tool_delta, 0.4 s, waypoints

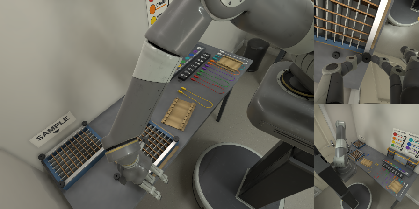R -116 670 197, 2 100 0, 89 -2 -45, 22, tips 0 -24 175, 30 95 176, 0 22 177, -30 94 176. Base. Camera 1556, -6 77 64, 100 7 0

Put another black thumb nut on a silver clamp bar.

R502499504500499500486t500510497i500500500m500483494r500500500 B500500500
